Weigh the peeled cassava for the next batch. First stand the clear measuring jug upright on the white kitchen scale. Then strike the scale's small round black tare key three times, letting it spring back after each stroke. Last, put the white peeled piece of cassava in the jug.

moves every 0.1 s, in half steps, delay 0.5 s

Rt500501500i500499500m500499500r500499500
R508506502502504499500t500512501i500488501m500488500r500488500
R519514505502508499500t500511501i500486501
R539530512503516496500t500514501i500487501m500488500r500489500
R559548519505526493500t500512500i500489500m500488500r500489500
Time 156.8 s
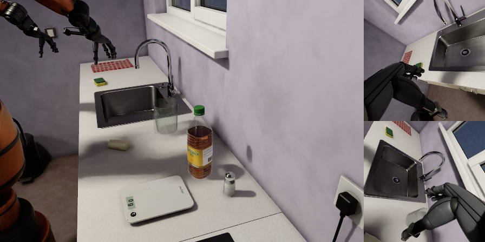C527 R415573538500600500536501593081t513490603i518589604m503590605r489590602e355488475 L338575585501600500464500407081t513510603i518411604m503411605r489410602e254503565

R573558523507532492500t500505500i500499500m500495500r500493500
R577562526508536491500t500511500i500494500m500497500r500493500
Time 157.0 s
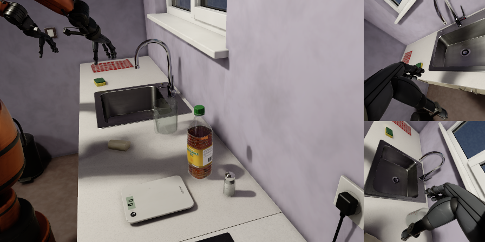C527 R415573538500600500537500593081t513491604i518588605m503589605r489589602e355488475 L338575585501600500464500407081t513510603i518411604m503411605r489410602e254503565

R574564525508536491500t500504500m500495500r500495500
R570562522508536491500i500496500 L499498498
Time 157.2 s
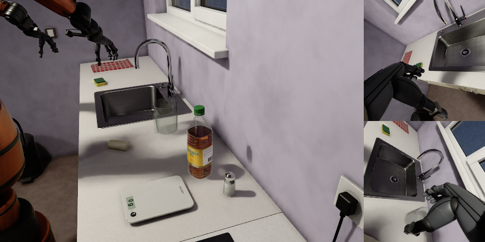C527 R418576539500600501540499591066t513500604i518577605m503579605r489579602e356489476 L338575585501600500464500407081t513510603i518411604m503411605r489410602e255503565

R566560523508536491500t500503500m500498500
R559558519508536491500t501519496i500490498m500495499
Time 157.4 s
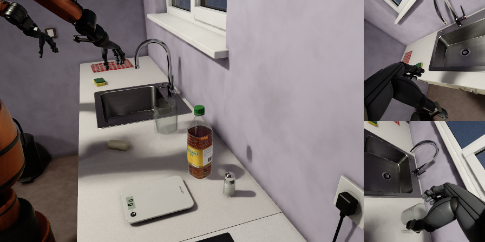C527 R425582541503600503550496586053t513507605i518571606m503573605r490573602e361491480 L338575585501600500464500407081t513510603i518411604m503411605r489410602e255503565

R555562520508536491500t500501500i500498500m500499500
R552568519508534491500t500496500i500501500
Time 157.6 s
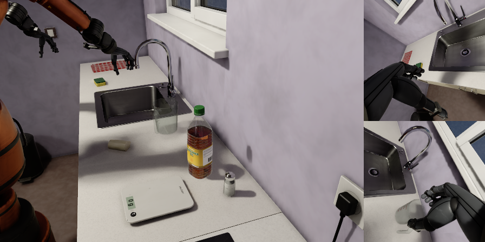C527 R434589544507600505562492578048t513510605i518570606m503572605r490570602e368496483 L339575585501600500464500407081t513510603i518411604m503411605r489410602e255503565

R544576517508532491500
R536584512507530492500
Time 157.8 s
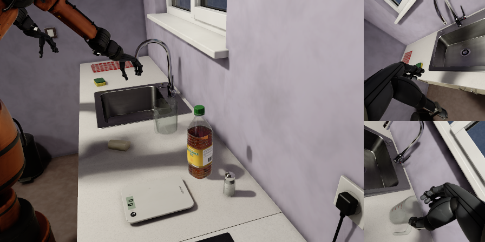C527 R442596547511599506571487569043t513512605i518567606m503568605r490568602e375502485 L338575585501600500464500407081t513510603i518411604m503411605r489410602e255503565

R526572509506522494500
R513552507504516495500e520556512
